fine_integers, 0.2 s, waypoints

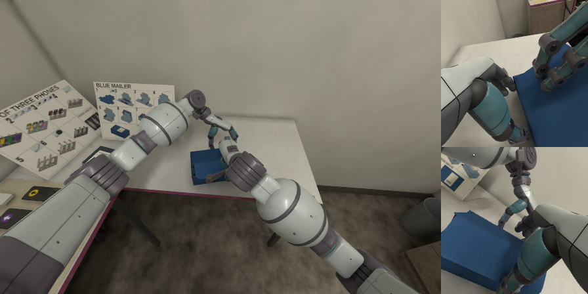R 608 -38 111, 30 4 -95, 95 10 31, 119, tips 21 -14 152, 30 128 154, 6 129 154. L 741 -33 61, -34 -3 -94, -16 99 2, 80, tips 21 -8 153, 30 -108 155, 6 -108 155. Base. Head -2 47. Camera 179 -3 652, 69 -2 -73, -3 -100 0
60828,-3819,11057,19556,21665,3450,11900,2094,-1390,15178,3002,12849,15395,565,12931,15439,74133,-3253,6131,2249,-27815,44,8039,2150,-761,15331,2979,-10843,15465,569,-10836,15456,0,0,0,-344,8152

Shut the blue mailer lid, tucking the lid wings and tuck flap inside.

60774,-3519,9538,19453,22135,3084,11900,2132,-1182,15250,3005,12856,15427,572,12917,15429,74132,-3236,6034,2241,-27806,40,8046,2178,-818,15328,3002,-10887,15463,573,-10787,15458,14,10,1,-342,8139
